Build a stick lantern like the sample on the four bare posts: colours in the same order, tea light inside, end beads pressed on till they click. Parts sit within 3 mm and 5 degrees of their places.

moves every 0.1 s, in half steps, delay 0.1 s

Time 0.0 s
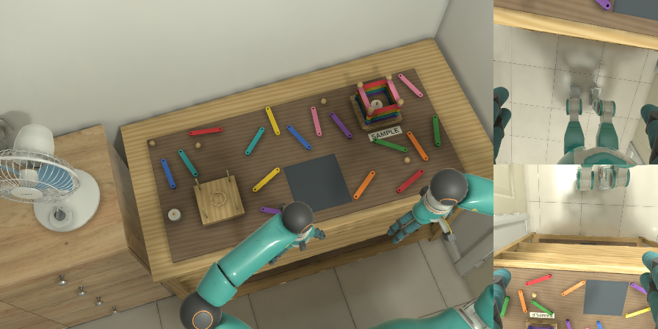C565 R586808352501600500408501461126t500425646i512574647m488574647e653779339 L512839346500600500592500538126t500575645i512426647m488426647e457796298

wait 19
R500494500 L500494500e496510508
R500480498e500482496 L502480498e493518522
R500462496502500500500e500466496 L502462498e493516528
R502450496e500458496 L500450500502500500500e499506528
R502446498e498456496 L500446500e503500526
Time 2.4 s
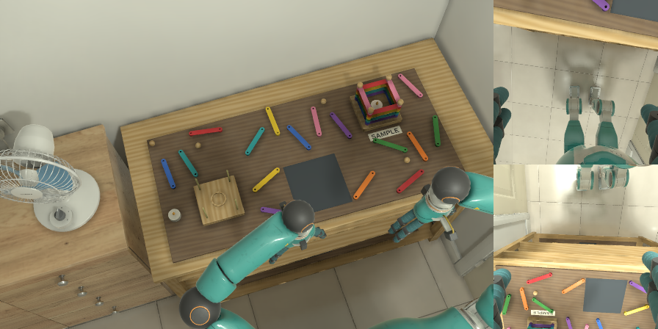C565 R586805351501600500408501461126t500425646i512574647m488574647e653775338 L512835346500600500592500538126t500575645i512426647m488426647e457799302

R500450500e498456496 L500450500e505492520
R500460502e500458498 L500460500e506490516
R500470504e502462502 L498472502498500500500e504494514
R498488506498500500500e504474504 Le502506514
Re502490504 L500502502498500500500
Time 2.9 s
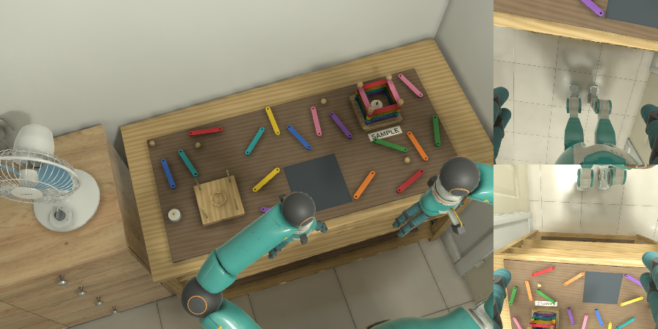C565 R587791351501600501408501461126t500425646i512574647m488574647e653764337 L512822346500600501592500538126t500575645i512426647m488426647e458797307

hold
hold
hold
hold
hold
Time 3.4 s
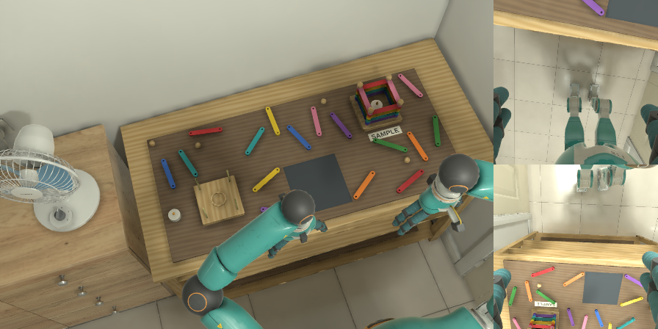C565 R586792352501600500408501461126t500425646i512574647m488574647e653763338 L512822346500600500592500538126t500575645i512426647m488426647e458798308

hold
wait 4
B505501501
B515503503
B528505505
B541508507
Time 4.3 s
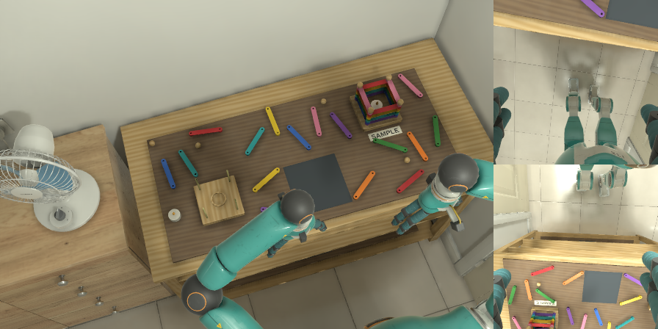C565 R586791352501600500408501461126t500425646i512574647m488574647e652762340 L511822347499600500592500538126t500575645i512426647m488426647e456798310

B551510509
B558511511
B562511511
B561511511
B557511510
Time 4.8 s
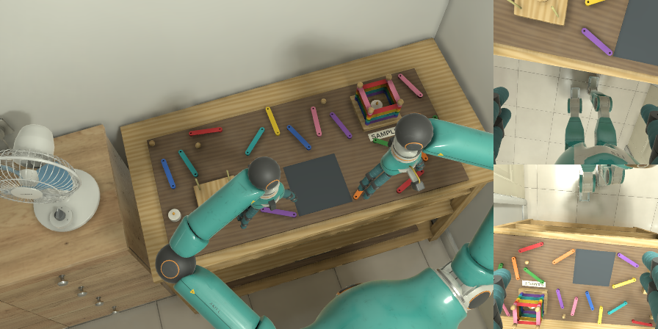C565 R566791377501600500409501458126t500425646i512574647m488574647e633763366 L492822369500600500591500542126t500575645i512426647m488426647e439798329

B550510509
B541508507
B528505505
B515502503
hold
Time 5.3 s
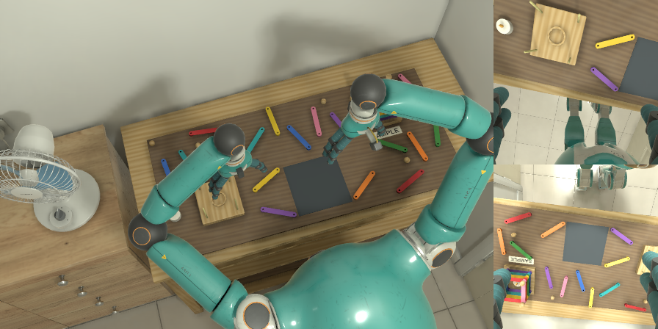C565 R547792399501600500411501455126t500425646i512574647m488574647e616762389 L473822388500600499590500544126t500575645i512426647m488426647e423798346

hold
hold
hold
hold
hold
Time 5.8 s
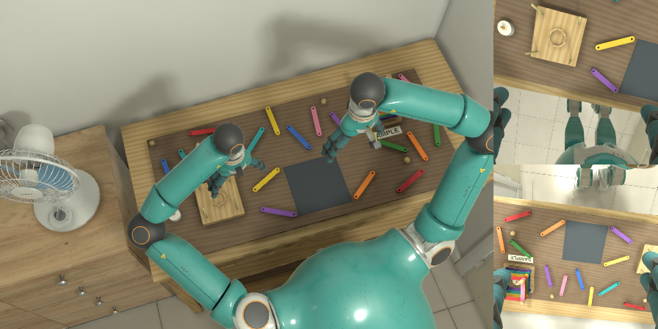C565 R548791399501600500411501455126t500425646i512574647m488574647e615762389 L474822388500600500590500544126t500575645i512426647m488426647e422798346

hold
hold
R502500502
R506498508502502502500
R512494514502504504500
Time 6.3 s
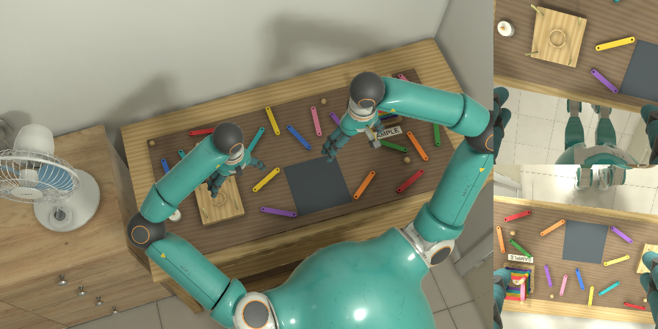C565 R548791399501600500411501455126t500425646i512574647m488574647e615763390 L473822388500600500590500544126t500575645i512426647m488426647e422798347

R519492519504508504500e520502493
R527490527504510506500e526504489
R533488531504510508500e534508489
R541486539506512510500e540512491
R549486543506516512500e544514491
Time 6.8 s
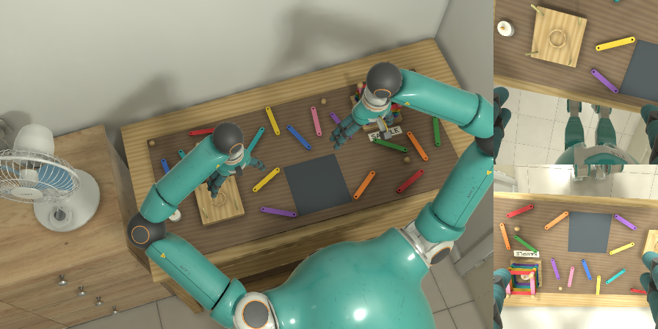C565 R554789406495600504407497462126t500425646i512574647m488574647e621764388 L473822388500600500590500544126t500575645i512426647m488426647e422798347

R557490546506516512500e548520491
R564492552506516514500e552526493
R568496554504518514500e552532495
R574502556502518514500e552536497
R576510558502516516500e552544501
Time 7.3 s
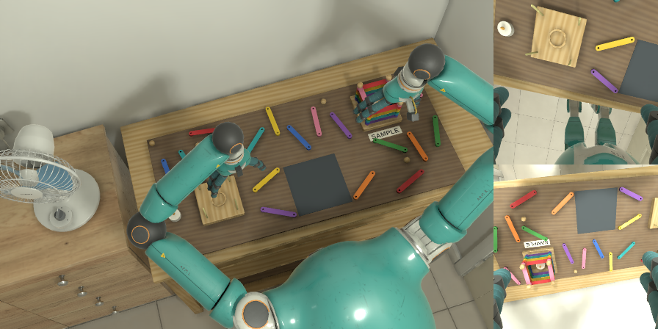C565 R570787420483598510404486477126t500425646i512574647m488574647e634770386 L473822388500600500590500544126t500575645i512426647m488426647e422798346

R574520560500514516500e550550507
R572530562498514514500e544554513
R564540562496512514500e538558517
R554552560494508514500e533562523
R542560559492504512500e525562529
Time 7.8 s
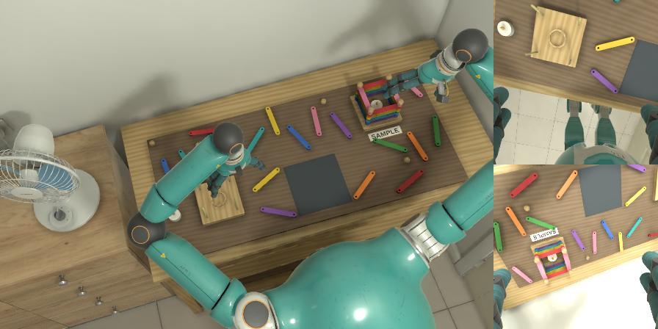C565 R589794436470595511405471489126t500425646i512574647m488574647e647784389 L474822388500600500590500544126t500575645i512426647m488426647e422798347

R528566559492500510500e515562536
R510572556492498506500e503562542
R493576552492496504500
R479578551490492502500e483556550
R465574545492488498500e472552557
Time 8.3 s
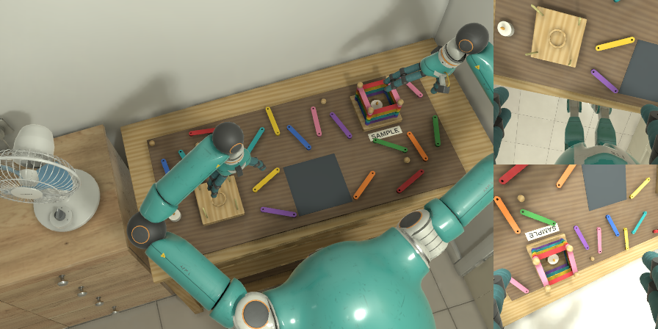C565 R592813451462592503408462490126t500425646i512574647m488574647e650801399 L473822388500600500590500544126t500575645i512426647m488426647e422798346

R451570539494486496500e465542553
R441566534494484494500e456532555
R435560526496482490500e451522549
R429552522498482488500e445514548
R428546516500482486500e441510546
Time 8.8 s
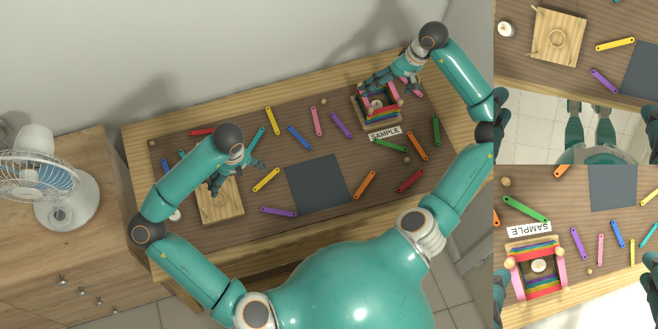C565 R577831460468594492408467479126t500425646i512574647m488574647e640811413 L474822388500600500590500544126t500575645i512426647m488426647e422798347

R428534512504480486500e441502538
R430532508506480486500e445498536
R434526506506482484500e443494532
R440518504508482484500e447488526
R446512502508484486500e451486521
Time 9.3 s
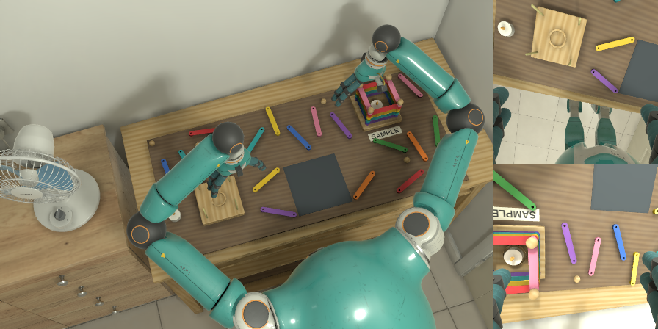C565 R559839463483598491410481462126t500425646i512574647m488574647e624812424 L473822388500600500590501544126t500575645i512426647m488426647e422798346

R452506501510486486500e454482517
R460504501510488486500e460482513
R466502499508488488500e464482509 Le500498498
R472502499506490490500e472488505
R478500501506494494500e476488505
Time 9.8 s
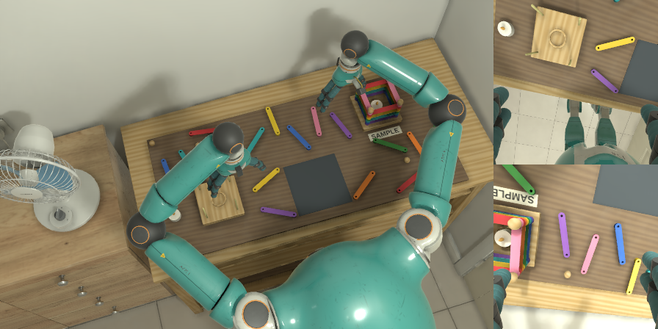C565 R549841463496600497413494450126t500425646i512574647m488574647e611807428 L473822388500600500590500544126t500575645i512426647m488426647e422797346

R484498500506496496500e488490500
R492500500
R498500500500498498500
R500500500
hold
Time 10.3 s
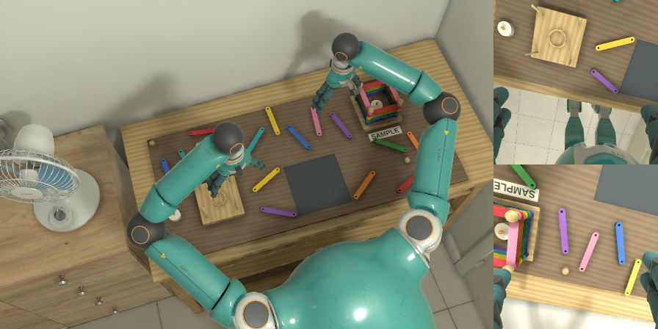C565 R545841463500600500415500447126t500425646i512574647m488574647e607806429 L473822388500600500590500544126t500575645i512426647m488426647e422798346

R500500500
Rt500501500i500499500m500499500 Lt500498500i500502500m500502500
Rt500510500i500490500m500490500 L504510500500496500500t500490500i500510500m500510500
R500500500502500500500t500512500i500488500m500488500e504492498 L508522500500490500500t500488500i500512500m500512500e498492492
Rt500511500i500489500m500489500e504490496 L512528500500488500500t500489500i500511500m500511500e496484486
Rt500508499i500490499m500490499 L512528500500486500500t500492500i500511500m500511500e500480488
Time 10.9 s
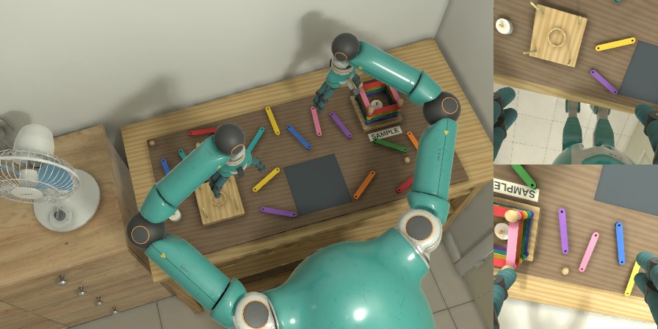C565 R545841463500600500415500447120t500431646i512568647m488568647e608805429 L474823388500600500589500546120t500569646i512432647m488432647e422797346

Rt500506500i500489500m500489500 L514532500500486500500t500494500i500511500m500511500e500484490
Rt500506500i500489500m500489500 L514536502500484500500t500494500i500511500m500511500e500484490
Rt500506500i500488500m500488500 L514536502500484500500t500494500i500511500m500511500e502490496
Rt500507499i500489496m500489496 L516538500502482500500t500493499i500511496m500511496
Rt500508500i500489492m500489492 L516538500502482500500t500493499i500511492m500511492
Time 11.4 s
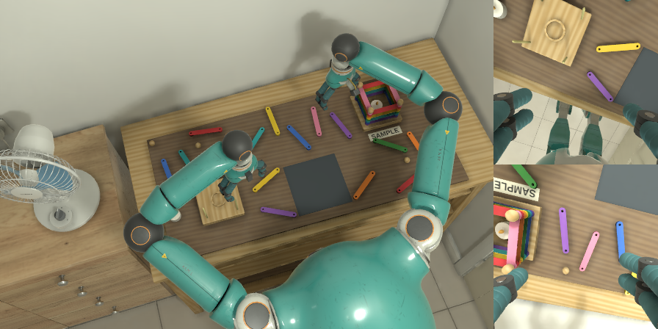C565 R545841463500600501415500447091t500443646i512551647m488551647e608804428 L478832389499600499581501558091t500557646i512449647m488449647e422793343

Rt500508500i500487486m500487486 L516538500500482500500t500492499i500512486m500512486
Rt500509497i500488487m500488487 L516538500500482498500t500491497i500512487m500512487
Rt500509494i500489491m500489491 L516540500500482498500t500491494i500511491m500511491
Rt500509490i500490496m500490496 L514540500500482500500t500491491i500511496m500511496
Rt500512487i500494499m500494499 L516538502500484500500t500487487i500509499m500509499
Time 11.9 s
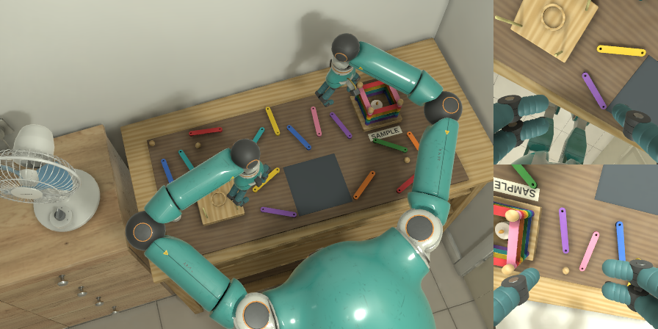C565 R545841463500600501415500447056t500457643i512530632m488530632e608804428 L482844388500600500569500572057t500543643i512469632m488469632e422796346

Rt500511489i500495500m500495500 L516538502500484500500t500489490i500505500m500505500
Rt500509493i500496500m500496500 L516540500500482500500t500491493i500503500m500503500
Rt500506498 L516538500500482500500t500494498
Rt500505500 L516538500500482500500t500495500
Rt500505500 L516538500500482500500t500495500
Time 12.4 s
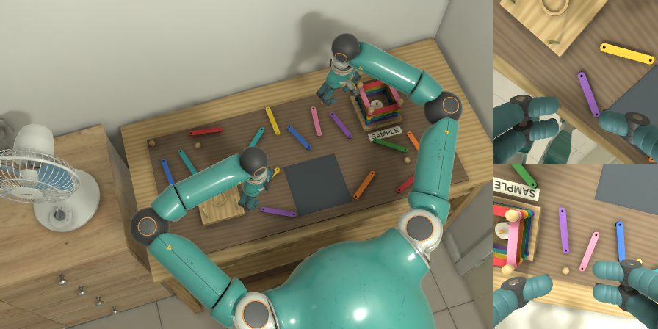C565 R545841463500600501415500447034t500471629i512523631m488523631e608804428 L486853389500600500558500582034t500529630i512478631m488477631e424800349

Rt500504500 L516540500500482500500t500496500
Rt500503500 L516540500500482500500
L516538502500484498500
L516538500500482500500
L516538500500482500500
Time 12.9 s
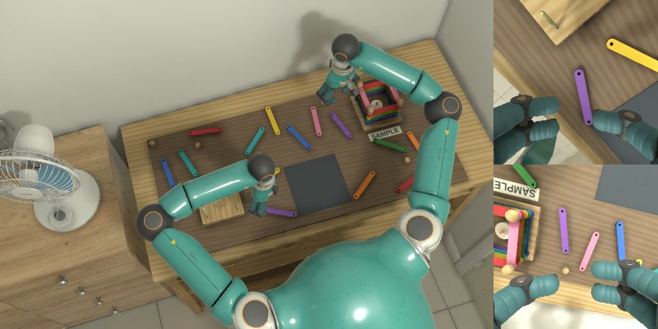C565 R545841463500600501415500447027t500477630i512521631m488521631e608804428 L491865389500600500542501591028t500523630i512478631m488478631e425805353

L516538500502484500500
L514538500500484500500
L514536500500484500500
L512530502500486500500
L512528500500486500500
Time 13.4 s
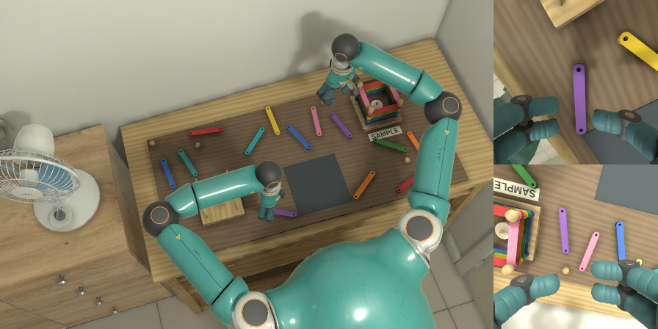C565 R545841463500600501415500447027t500477630i512521631m488521631e608804428 L495875389499600500527500596028t500523630i512478631m488478631e428810357

L512526500502488498500
L508518500502492498500
L502508500500496500500
hold
hold
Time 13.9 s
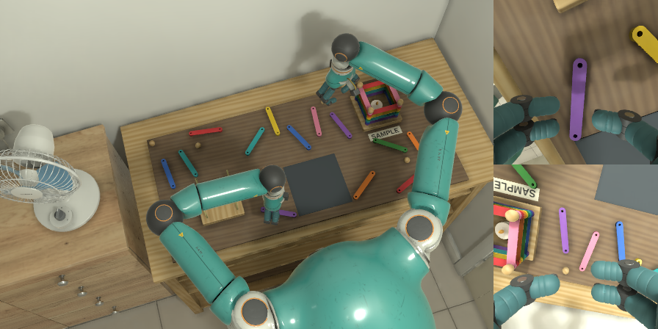C565 R545841463500600501415500447027t500477630i512521631m488521631e608804428 L497880389500600500518500598028t500523630i512478631m488478631e429813359

L516538500500502500500
L530570501
L524564499
L508536500t500497500i500504500m500504500
L500518500t500496500i500505500m500505500
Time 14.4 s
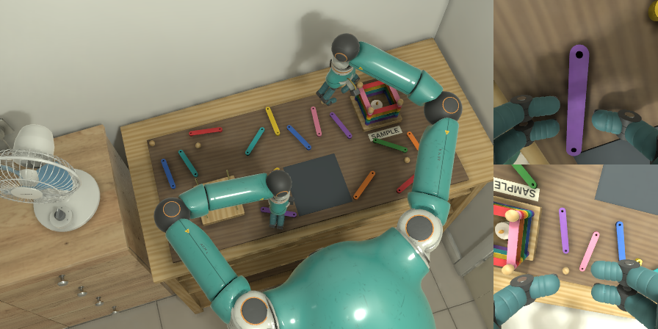C565 R545841463500600500415500447027t500477630i512521631m488521631e608804428 L501891389500600500519500598028t500523630i512478631m488478631e433820363

L500510500i500505500m500505500
L500510500t500497500i500505500m500505500
Lt500497500m500504500
Li500504501m500504501
Lt500497501i500504501m500504501
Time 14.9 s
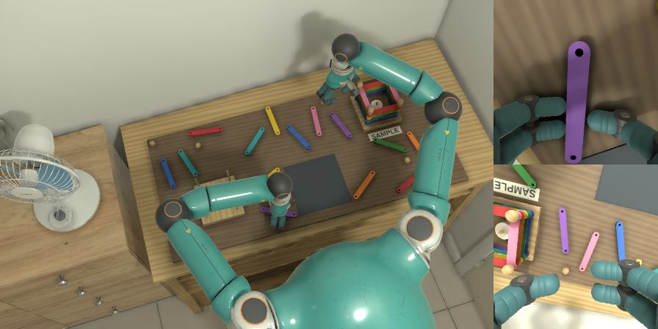C565 R545841463500600501415500447027t500477630i512521631m488521631e608804428 L501892389500600500519500598018t500519629i512484630m488484630e433821363

Lt500497501i500504501m500504501
L498508500t500501501i500501501m500501501
Lt500499499i500501500m500501500
Lt500496497i500503498m500503498
R500506500 Lt500493497i500504498m500504498
R504532498 L498500500
R508564496 L496486502500502500500i500505499m500505499
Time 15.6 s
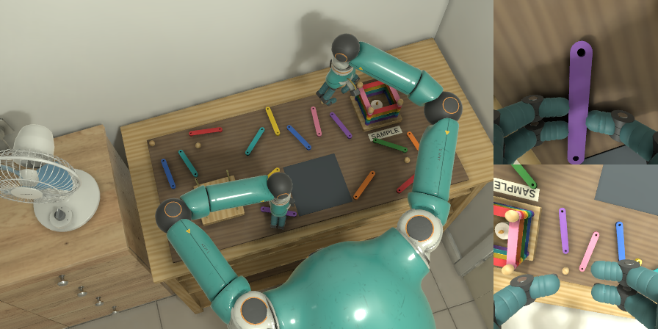C565 R545841463500600501415500447027t500477630i512521631m488521631e608804428 L501893389500600500519500598012t500517628i512487629m488488629e433821363

R512590494 L484458502500508500500t500494498
R514604492 L470430503500514500500t500496499i500504499m500504499
R516608492 L460412503500518500500t500501503i500500502m500500502
R514600492500498500500 L456410505500520500500t500499504i500502503m500502503
R508562494 L472442503t500498503
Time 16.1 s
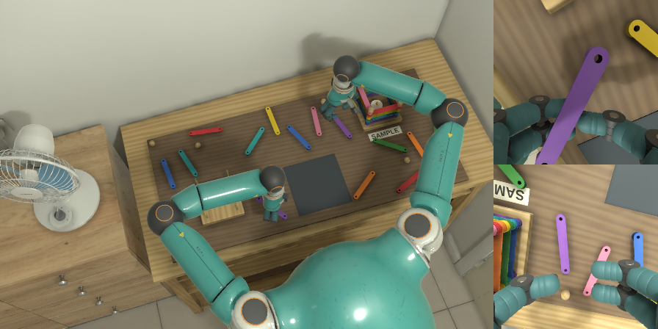C565 R548865461500600501415500447027t500477630i512521631m488521631e615813428 L496880389500600500527500596000t500509626i512493628m488493628e428814358

L490482500t500496501i500504501m500504501
Lt500499500i500501500m500501500
R500500500 L500500500t500497498i500503498m500503498
L502506500t500494496i500505497m500505497
L506514502t500493496i500506497m500506497
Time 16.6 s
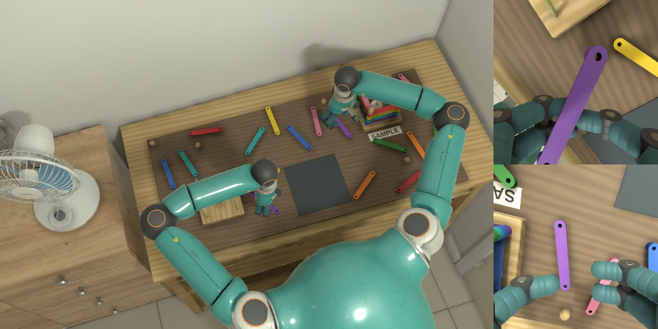C565 R549872461500600501416500446027t500477630i512521631m488521631e616816428 L492872390500600500533500595000t500507629i512495630m488495630e426810355

L510526504
L512536504t500495497
L514544506i500504498m500504498
L516548506
L516548506
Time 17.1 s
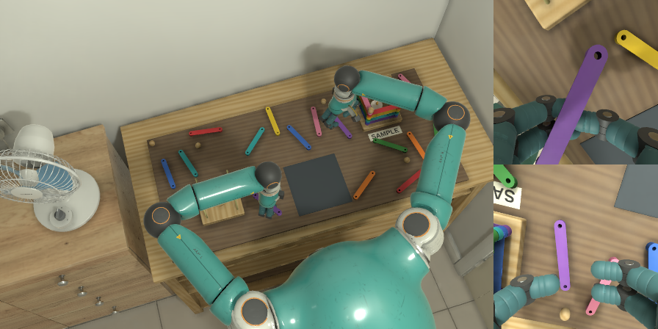C565 R549873461500600500416500446027t500477630i512521631m488521631e617816428 L495880390500600500533500595000t500504628i512497629m488497629e428814358

L514546506
L512536506
L508526502
L504516502
L504512502m500504498
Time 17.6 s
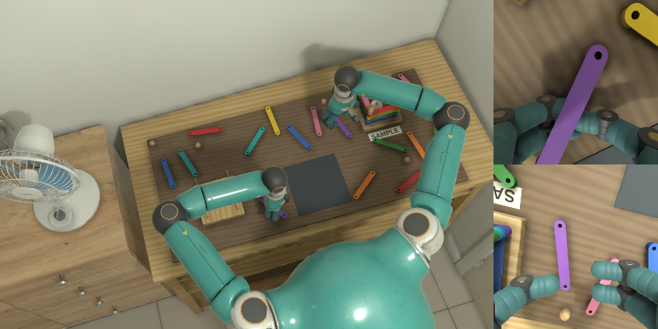C565 R549873461500600500416500446027t500477630i512521631m488521631e617816428 L498890392500600500533500595000t500504628i512497629m488498629e431821361

Lt500498498i500501499m500501499
Lt500506501i500493501m500493501
Lt500514503i500486501m500486501
Lt500514503i500486501m500486501
Lt500510501
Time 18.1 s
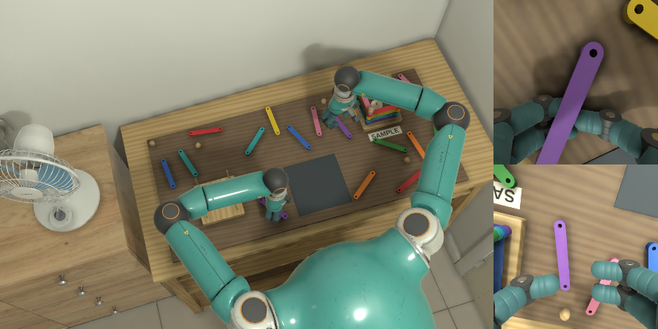C565 R549873461500600500416500446027t500477630i512521631m488521631e617816428 L499892392500600500532500595000t500509628i512492630m488492630e431822362

Li500495501
hold
hold
hold
Lt500501500i500498500m500498500
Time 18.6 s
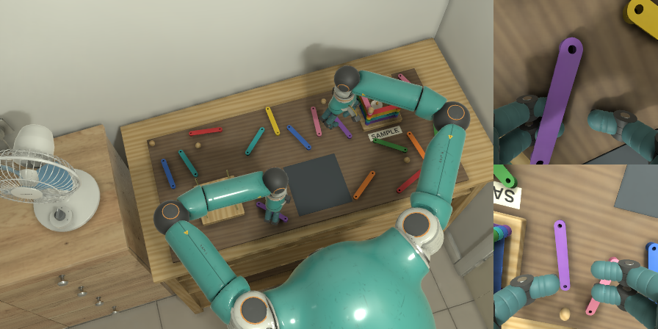C565 R549873461500600500416500446027t500477630i512521631m488521631e617816428 L499892392500600500532500595020t500519629i512482631m488483630e431822362

Lt500510501i500490500m500490500
Lt500511501i500489500m500489500
hold
Lt500504500
Lt500501499
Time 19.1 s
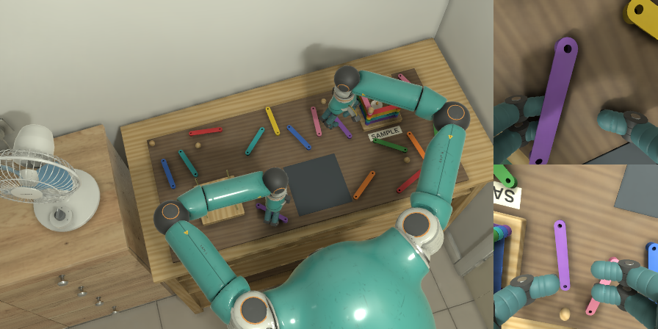C565 R549873461500600500416500446027t500477630i512521631m488521631e617816428 L499892392500600500532500595039t500529630i512473631m488473631e431822362

hold
hold
hold
hold
L488498508500512500500t500498500i500501500
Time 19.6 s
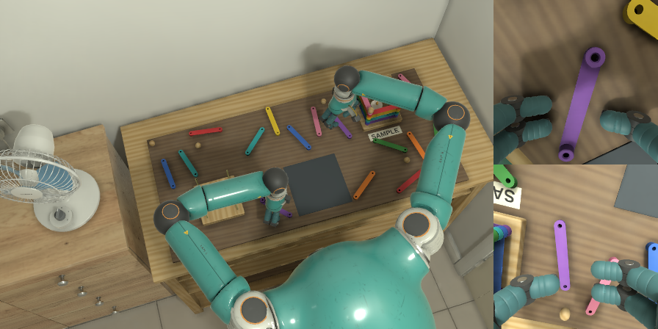C565 R549873461500600500416500446027t500477630i512521631m488521631e617816428 L499892392500600500532500595042t500530629i512471631m488471631e431822362

L476496517500522500500t500496499i500502499m500502499
L471496519500526500500t500496500i500504500m500503500
L473500519500524500500t500499500i500501500m500501500
L484504512500516500500t500498500i500502500m500502500
L496508504t500497500i500505500m500505500
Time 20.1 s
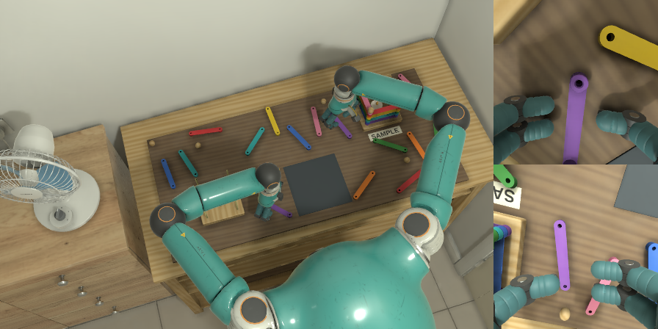C565 R549873461500600500416500446027t500477630i512521631m488521631e617816428 L494891395500600500547500589036t500527629i512473630m488473630e429822360

L500508500
L500508500t500497500
L500508500t500500499i500501500m500501500
Lt500498499i500502500m500502500
Lt500496498i500504499m500503499
Lt500496499
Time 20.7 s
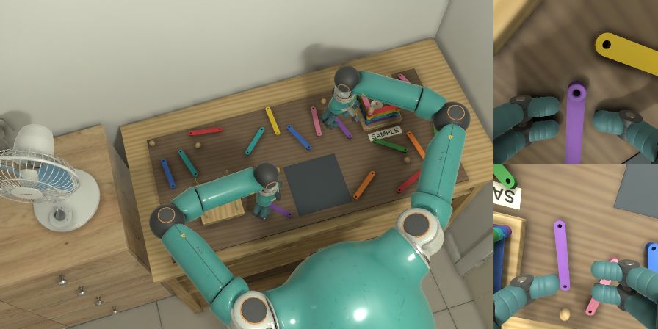C565 R549872460500600501416500446027t500477630i512521631m488521631e616816428 L493892396500600500551500586029t500523628i512478629m488478630e429822359

Lm500503500
Lt500498500i500503500m500503500
Lt500498500
Lt500498500
Lt500498500i500502501m500502501
Lt500498500i500502501m500502501
Lt500498500i500502501m500503501
Lt500498500i500503500m500503500
Lt500498500
